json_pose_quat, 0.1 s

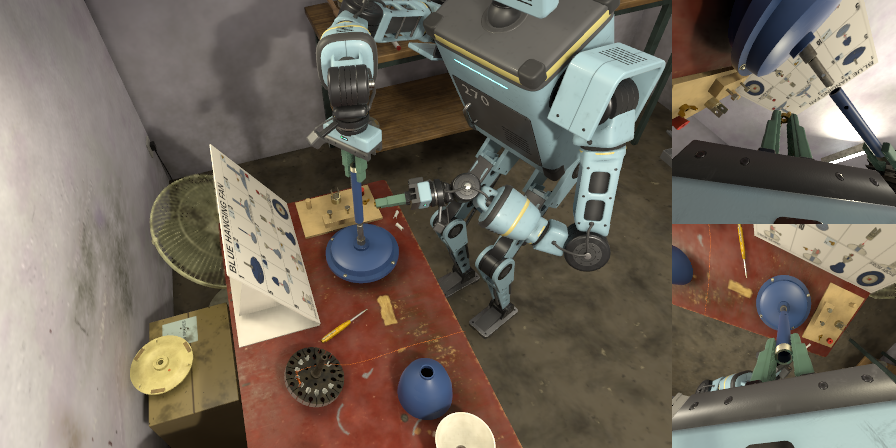R 561 50 1061, 0 0 -100, 29 -96 0, 21. L 471 11 883, 87 -49 -10, 36 46 81, 11. Camera 958 695 1733, -31 -60 -74, -83 54 -9
{"right": {"position": [0.561, 0.050, 1.061], "rotation": [0.000, 0.989, 0.147, 0.000], "gripper": 0.021}, "left": {"position": [0.471, 0.011, 0.883], "rotation": [0.654, 0.499, 0.550, 0.147], "gripper": 0.011}}

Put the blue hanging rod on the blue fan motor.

{"right": {"position": [0.561, 0.049, 1.062], "gripper": 0.000}, "left": {"position": [0.474, 0.023, 0.887], "rotation": [0.691, 0.360, 0.617, 0.114], "gripper": 0.000}}
